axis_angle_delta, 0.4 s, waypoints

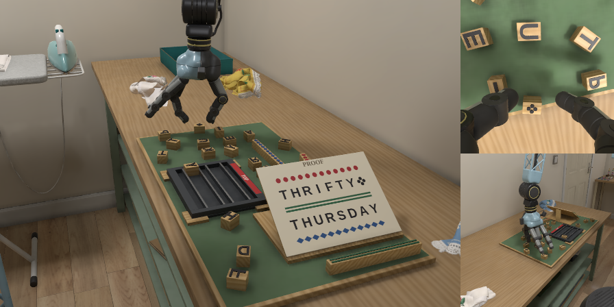R 369 515 76, -4 -1 -100, -100 -8 5, 45, tips 0 -35 176, 30 125 157, 0 33 179, -30 122 159. Camera 452 -630 484, 0 91 -41, 100 0 1

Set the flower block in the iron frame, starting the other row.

position: 0.0 3.6 -0.8; rotation: 0.12 0.03 -0.99 2.6; gripper: 4.5; thumb: 0.0 0.1 0.0; index: 0.0 0.0 0.1; middle: 0.0 0.0 0.0; ring: 0.0 0.3 -0.3
